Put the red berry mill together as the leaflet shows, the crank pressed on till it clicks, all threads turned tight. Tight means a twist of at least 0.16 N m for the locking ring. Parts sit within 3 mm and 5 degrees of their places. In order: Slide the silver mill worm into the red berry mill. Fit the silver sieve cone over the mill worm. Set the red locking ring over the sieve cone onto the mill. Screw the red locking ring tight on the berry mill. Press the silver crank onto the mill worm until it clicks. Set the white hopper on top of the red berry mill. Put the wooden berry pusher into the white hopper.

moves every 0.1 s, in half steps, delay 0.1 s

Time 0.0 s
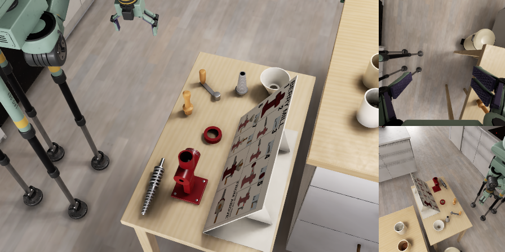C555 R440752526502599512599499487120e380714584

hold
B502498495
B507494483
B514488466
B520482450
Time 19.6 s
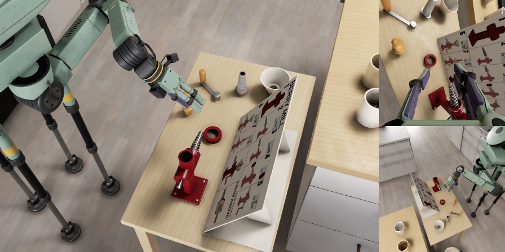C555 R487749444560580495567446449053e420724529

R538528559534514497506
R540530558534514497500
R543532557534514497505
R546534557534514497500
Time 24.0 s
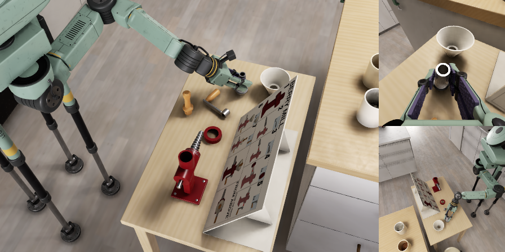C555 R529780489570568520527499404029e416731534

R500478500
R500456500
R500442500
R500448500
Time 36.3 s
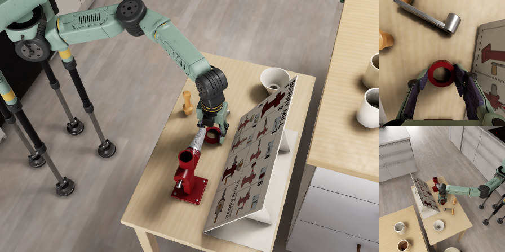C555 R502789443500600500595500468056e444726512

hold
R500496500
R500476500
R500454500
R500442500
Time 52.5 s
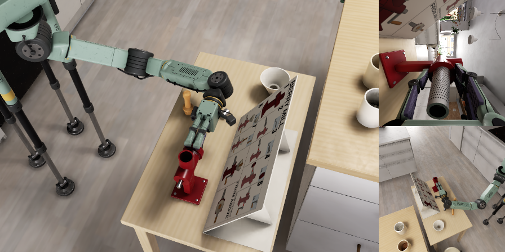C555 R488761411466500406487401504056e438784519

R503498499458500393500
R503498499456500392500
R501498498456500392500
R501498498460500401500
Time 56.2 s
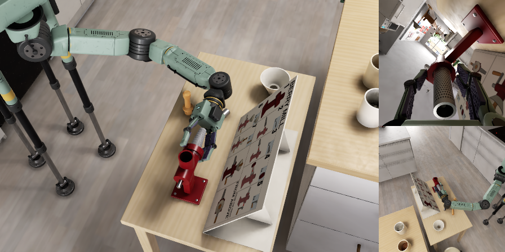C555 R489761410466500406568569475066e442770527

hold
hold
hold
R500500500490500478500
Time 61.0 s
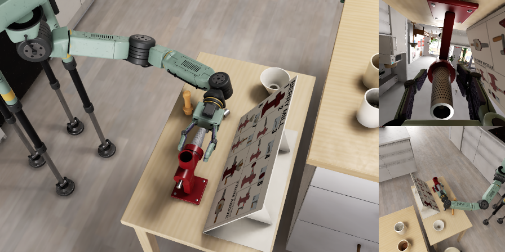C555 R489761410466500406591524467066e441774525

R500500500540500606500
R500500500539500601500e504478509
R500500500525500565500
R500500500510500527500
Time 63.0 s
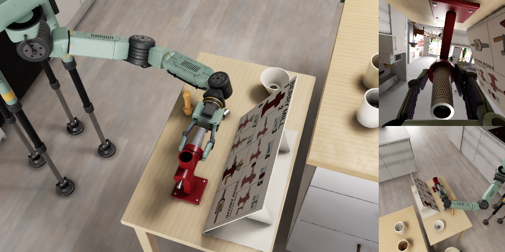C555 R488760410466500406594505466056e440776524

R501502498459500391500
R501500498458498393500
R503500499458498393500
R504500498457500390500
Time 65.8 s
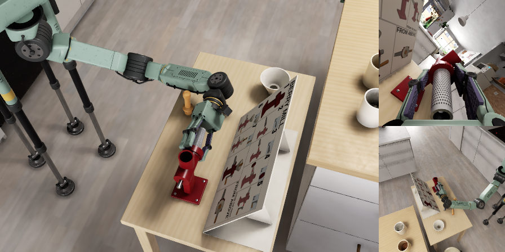C555 R489760410467499406438425522055e437786515

R496502500492502474500
R498500499495500485500
R498500499497500494500
hold
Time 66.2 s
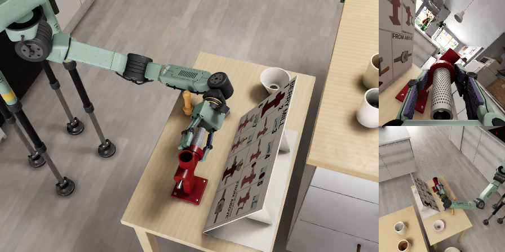C555 R488760410466500406429434526056e436787515

R498500499499500497513
hold
hold
hold
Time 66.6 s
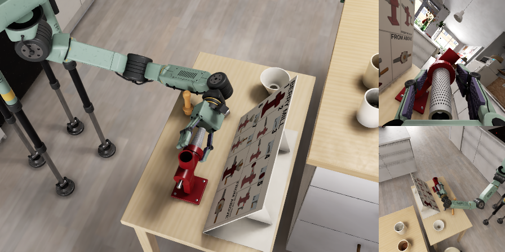C555 R488760409466500406429435526068e436787514

R502500504
R510500527
R519498550502498501500
R528496560512494507500
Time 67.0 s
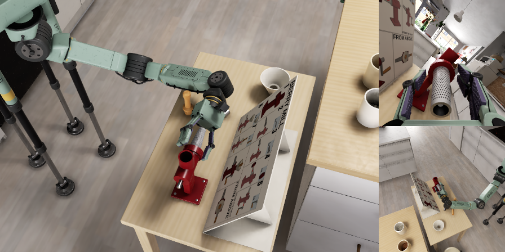C555 R489760413467500406428435526069e436787515

R526492552525488512500
R521490540532484516500
R517490531531484518500
R514492524530484520500
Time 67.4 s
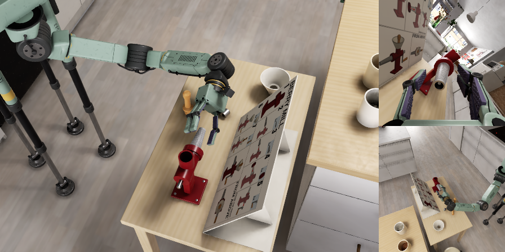C555 R494759423474513404433426508069e437783524

R512492523530482520500
R512494523530480520500
R511496525527480520500
R513496526527478520500
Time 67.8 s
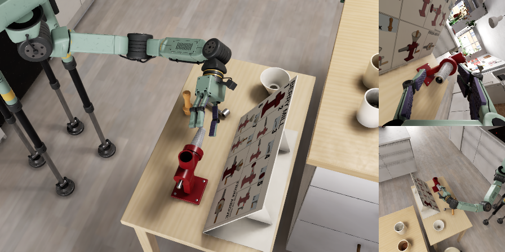C555 R497758428484530406445418483069e439777532

R512496528526478522496
R508496526526478522500
R510498527526478522495
R510500527525478521500
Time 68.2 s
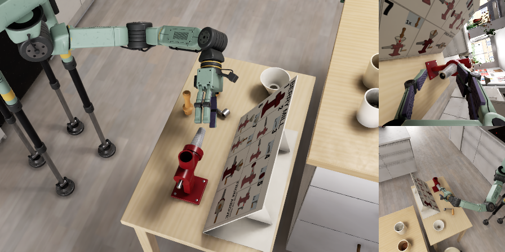C555 R499757433492545411464416460064e439769538

R509502528524478523500
R508502530524476523500
R508502530524476523495
R507504532524476523500
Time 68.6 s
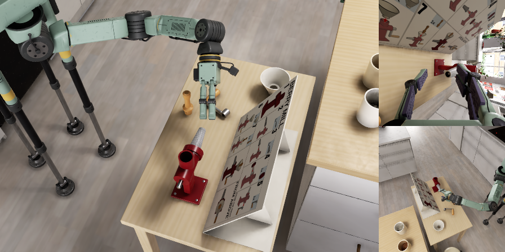C555 R501757439498559419485420442063e440760542

R505506531524476523496
R507506532522476522500
R508508535522476522500
R507510536522474522500
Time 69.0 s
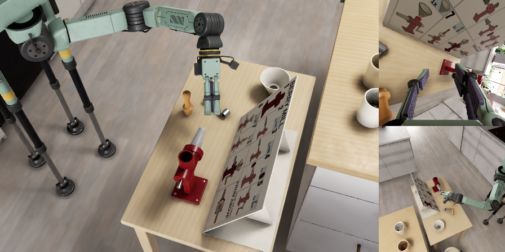C555 R502758446500570429509429430057e440752545

R506510538522474522495
R506510541524476523500e503474495
R506512541524476523496e501470494
R505516542525476521500e499470497
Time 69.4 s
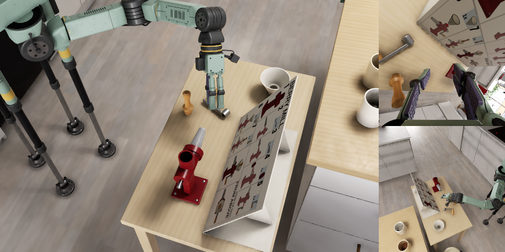C555 R503760454500581441533444424051e440746545

R506520550526476519500e498474499
R507520552526476519500e500474496
R507522555527476520500
R507524560528476519500
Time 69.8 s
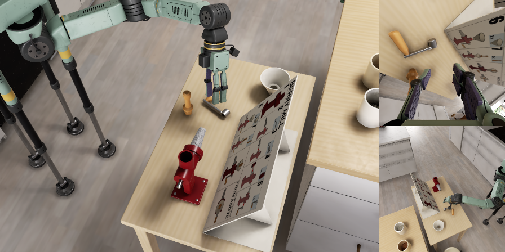C555 R504764464496589455553464423050e440740545

R510528566528478519500
R512534574529480517500
R511534576530482515500
R510532571528486512500
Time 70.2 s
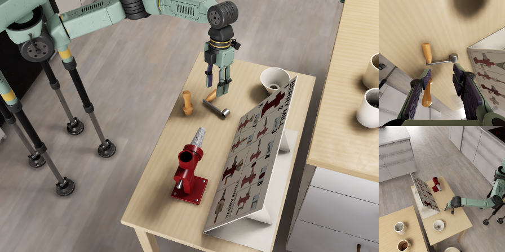C555 R506770478490596473568487427050e440736543

R509526556523490509500
R505514531
hold
hold
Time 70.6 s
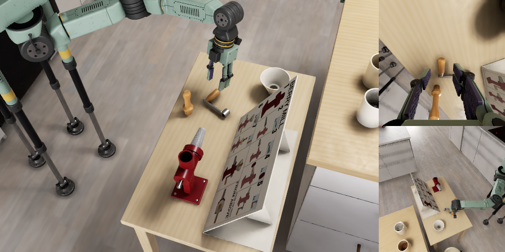C555 R507775487486598484572499431050e440735542

R500500500
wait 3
R503502499
hold
hold
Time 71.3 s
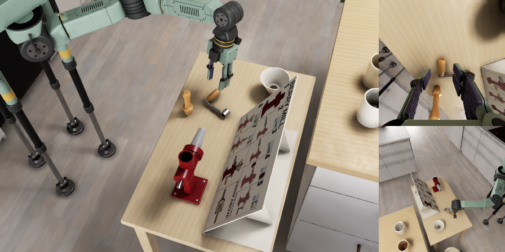C555 R507775487486598484572499431050e440735542

hold
R495520497502500501500
R491540495
R491550495
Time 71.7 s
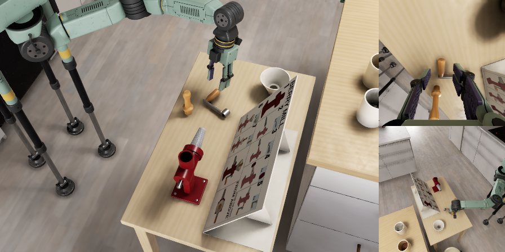C555 R507776487486598485572500431050e440735542

R491546495500498500500
R493540496
R496534495
R498520496
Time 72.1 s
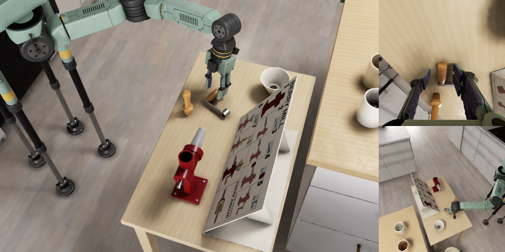C555 R506786486486598485573500431050e440740545

hold
hold
R500500500500500500460
R500500500500500500460
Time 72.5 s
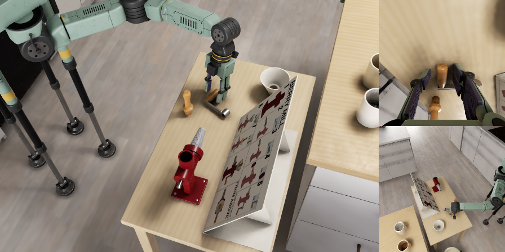C555 R505788486486598485573500431050e440741545

R500500500500500500460
R500500500500500500460
R500500500500500500464
hold
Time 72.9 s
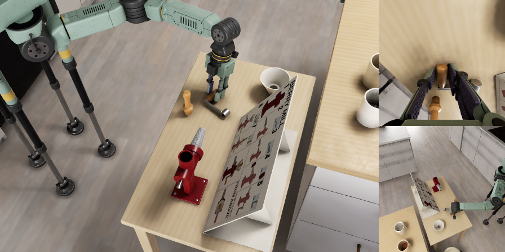C555 R505788486486598485573500431027e440741545

hold
hold
R500496500
R500476500
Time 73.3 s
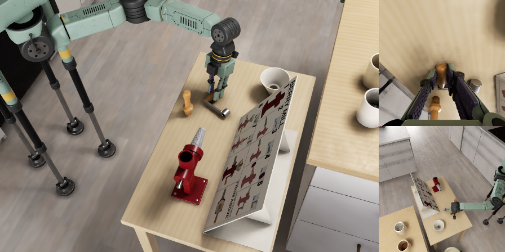C555 R505788486486598485573500431022e440741545

R500452500
R500442500
R500448500
R500468500
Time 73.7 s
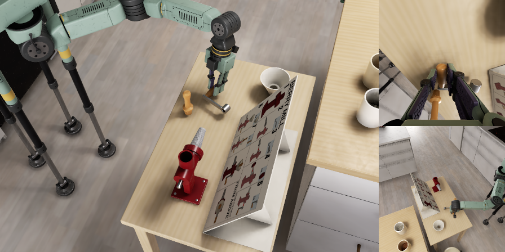C555 R505781486486598485573500431022e440737544

R500488500
hold
hold
B499497501
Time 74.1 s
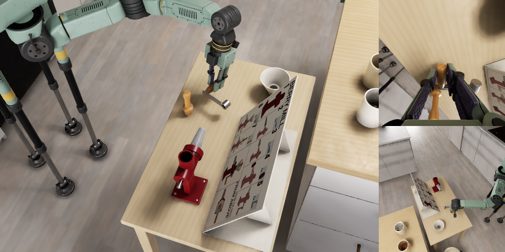C555 R505777486486598485573500431022e440735543

B494490505
B489481510
B486476512
B487478510
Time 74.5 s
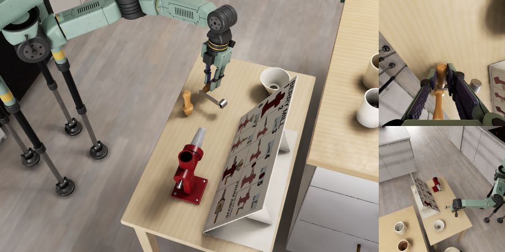C555 R501777487486598485574500433022e436735543

B493488506
hold
hold
hold
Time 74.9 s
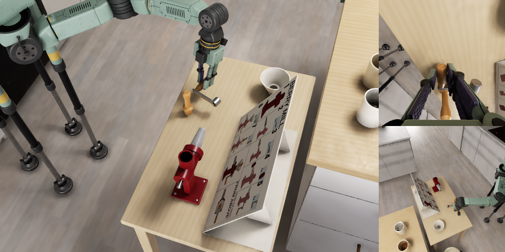C555 R497777488486598485575500434022e430735544

hold
hold
hold
hold
R496498502503502490500
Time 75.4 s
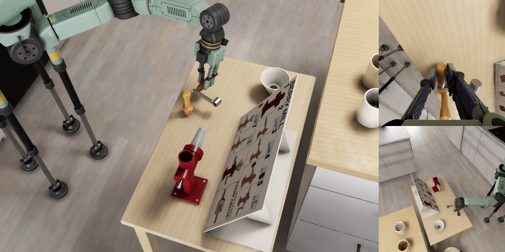C555 R497777488486598485575500434022e430735544

R494498506508504482500
R492496509513508473500
R491496508515508470500
R491496508517510466500
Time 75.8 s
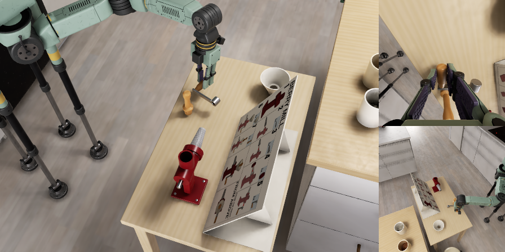C555 R496776489496599490573496432022e428734549

R491496508517510466500
R493496508517510466500
R493496508519508467500
R495494509522508466500
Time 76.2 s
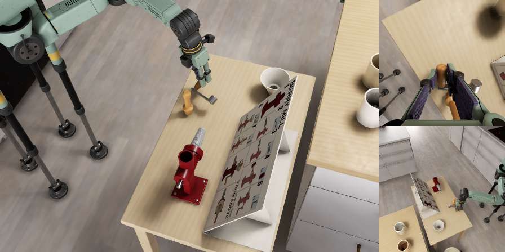C555 R494776491520598502566488426022e423730556

R494494506522508466500
R496496507521508468500
R497496505521508468500
R496496507523508469500
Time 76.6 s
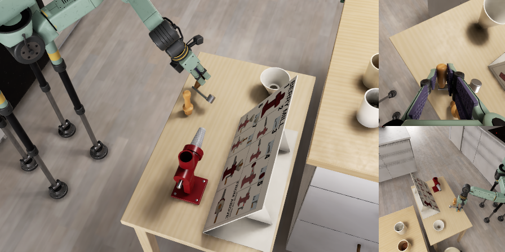C555 R493775492543589515558485420022e419724560

R495498504525508468500
R495498504525506468500
R495498504524506470500
R497498505524504470500
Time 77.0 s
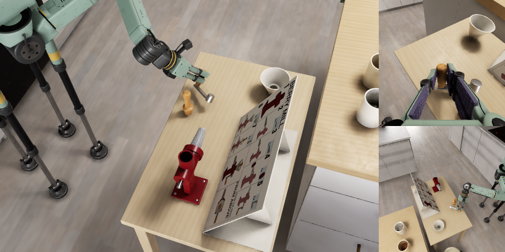C555 R493775493563573527551487415022e418720559

R497500505525504468500
R497500505525504468500
R495502504525504468500
R495502504524502470500
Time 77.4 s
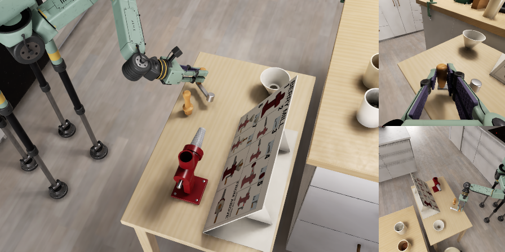C555 R492774494578552536545493411022e419717556

R495504504526500471500
R495502504521500475500
R496502502515500481500
hold
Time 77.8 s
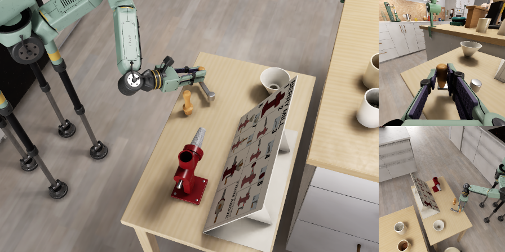C555 R491775495586529542544499410022e423717549

R500502500504500498500
hold
hold
hold
